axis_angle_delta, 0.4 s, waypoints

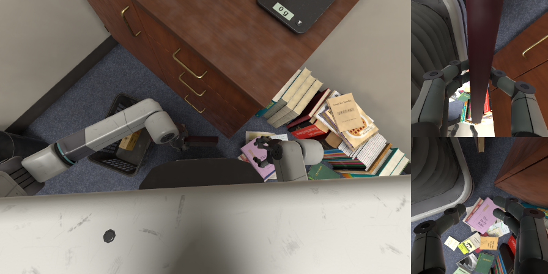R 249 -235 491, 9 29 -95, 96 -28 1, 44, tips 0 -31 145, 12 30 147, -12 30 146. L 316 63 484, -1 -21 -98, 100 -7 0, 17, tips 0 17 145, 12 -17 146, -12 -17 146. Camera 207 -3 1237, 15 -2 -99, -5 -100 2

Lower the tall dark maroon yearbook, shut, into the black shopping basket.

right position: -0.4 -1.4 -0.4; gripper: 4.4; thumb: 0.0 -0.1 0.0; index: 0.0 0.0 0.0; middle: 0.0 -0.1 0.0
left position: 1.9 9.0 0.2; rotation: 0.03 -0.05 1.00 7.5; gripper: 0.2; thumb: 0.0 -2.6 -1.3; index: 0.0 2.1 -0.9; middle: 0.0 2.3 -1.0
